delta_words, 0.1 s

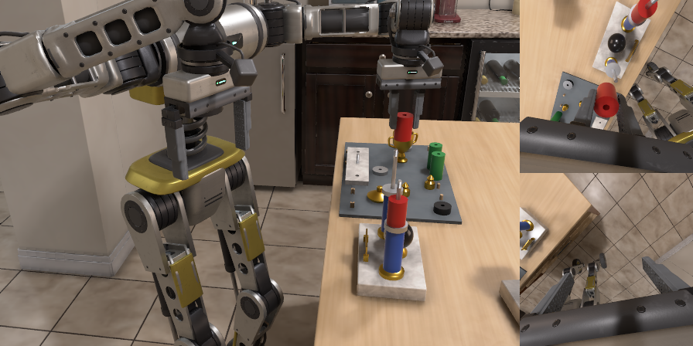R -73 302 676, 0 100 0, -65 0 -76, 110. L 272 386 996, 0 100 0, -100 0 0, 32. Camera 668, -1 44 90, 100 3 0

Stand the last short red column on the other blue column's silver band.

R right 0 L left 4 down 1 near 3 close 9
